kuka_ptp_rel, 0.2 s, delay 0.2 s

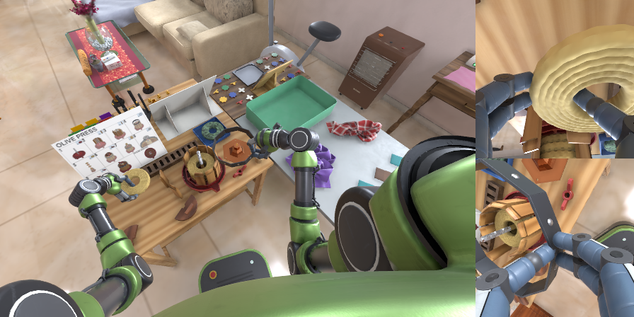R joints 16 -6 128 52 -84 127, 488 -203 1102, 30 23 -93, -60 -71 -37, 0, tips 0 -7 145, 12 7 146, -12 7 146. L joints 26 10 82 34 -60 153, 560 352 903, 4 -30 -95, 100 4 3, 37, tips 0 26 144, 12 -27 145, -12 -29 146. Torso joints 767. Base. Camera 100 -18 1757, 49 -14 -86, -28 -96 0

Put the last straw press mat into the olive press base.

L: PTP_REL {A1 -3.33, A2 1.04, A3 4.35, A4 1.09, A5 -5.78, A6 0.19}
L: GRIP(22.4)
